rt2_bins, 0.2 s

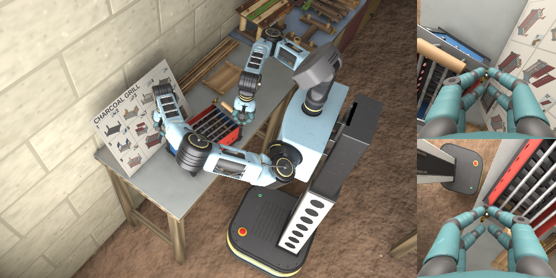R 297 -48 957, 0 0 -100, 96 27 0, 3, tips 19 -10 131, 19 10 131, -19 10 131, -19 -10 131. L 539 152 957, 0 0 -100, 98 22 0, 2, tips 18 9 131, 19 -9 131, -19 -10 131, -19 9 131. Base. Camera 27 850 2157, 24 -51 -83, -89 -46 3

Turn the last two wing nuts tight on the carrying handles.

0 128 128 122 128 128 94 248 128 128 128 128 128 128 128 128 128 128 128 128 128 128 122 128 128 94 249 128 128 128 128 128 128 128 128 128 128 128 128 128 128 128
